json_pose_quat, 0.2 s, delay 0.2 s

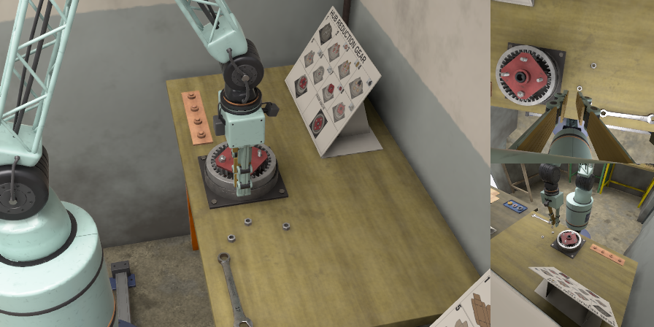R 53 -497 920, 2 0 -100, -100 -2 -2, 22. Camera -1043 -289 1938, 74 -15 -65, -21 -98 -1
{"arm": {"position": [0.053, -0.497, 0.920], "rotation": [0.010, -0.713, 0.701, -0.008], "gripper": 0.022}}

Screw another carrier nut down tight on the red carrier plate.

{"arm": {"position": [0.028, -0.501, 0.867], "rotation": [-0.001, -0.816, 0.577, 0.000]}}
